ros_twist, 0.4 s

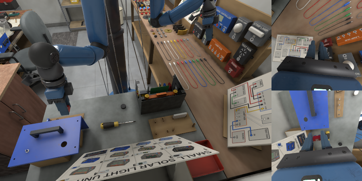R 238 -553 280, 8 -19 -98, -80 57 -18, 28. L 454 281 318, 37 7 -93, -17 99 0, 16. Base. Camera 639 -573 726, -44 47 -76, 74 67 -1

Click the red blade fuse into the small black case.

right_twist: {linear: {x: 0.099, y: 0.203, z: -0.025}, angular: {x: 0.07, y: 0.04, z: 0.00}}
right_gripper: {position: 0.000}
left_twist: {linear: {x: 0.000, y: 0.000, z: 0.000}, angular: {x: 0.00, y: 0.00, z: 0.00}}
left_gripper: {position: 0.016}
cmd_vel: {linear: {x: 0.000, y: 0.000}, angular: {z: 0.000}}
